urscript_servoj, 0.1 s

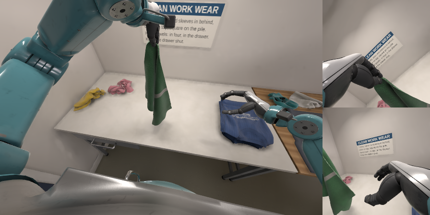R joints 7 45 -3 119 76 -46 33, 457 -202 1161, 14 81 -57, 98 -2 21, 60, tips 15 9 124, 21 84 126, 4 84 125. L joints 91 30 -58 118 40 -104 65, 503 108 1372, 43 0 -90, -90 1 -43, 0, tips 13 -39 124, 22 -50 126, 5 -48 124. Torso joints 454. Base. Head 10 50. Camera 104 14 1507, 63 11 -77, 18 -98 0
servoj([0.1274, 0.7933, -0.0444, 2.0802, 1.3193, -0.7966, 0.5819]) # right
rq_move(96) # right
set_thumb([0.015, 0.009, 0.124]) # right
set_index([0.021, 0.084, 0.126]) # right
set_middle([0.004, 0.084, 0.125]) # right
servoj([1.5959, 0.5157, -1.0094, 2.0651, 0.6966, -1.8166, 1.1398]) # left
rq_move(255) # left
set_thumb([0.013, -0.039, 0.124]) # left
set_index([0.022, -0.050, 0.126]) # left
set_middle([0.005, -0.048, 0.124]) # left
set_torso([0.454])
set_base([0.000, 0.000, 0.0000])
set_head([0.1761, 0.8726])

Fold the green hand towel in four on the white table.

servoj([0.1204, 0.8026, -0.0696, 2.0579, 1.3309, -0.7656, 0.5602]) # right
set_thumb([0.015, 0.010, 0.125]) # right
set_index([0.021, 0.085, 0.126]) # right
servoj([1.5210, 0.4935, -0.9613, 2.0663, 0.6374, -1.8337, 1.0963]) # left
set_thumb([0.020, -0.076, 0.104]) # left
set_index([0.018, -0.025, 0.112]) # left
set_middle([0.005, -0.038, 0.118]) # left
set_torso([0.476])
